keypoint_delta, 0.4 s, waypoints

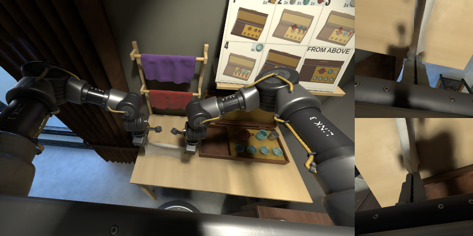R 58 631 302, -5 99 12, 15 -11 98, 2. L -167 632 339, 1 99 10, -16 11 -98, 2. Base. Head 5 52. Camera 758, 0 78 62, 100 0 0

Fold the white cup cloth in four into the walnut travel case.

R502487500497501498500499507 L502487502500501499502500508 B500500500 E500500
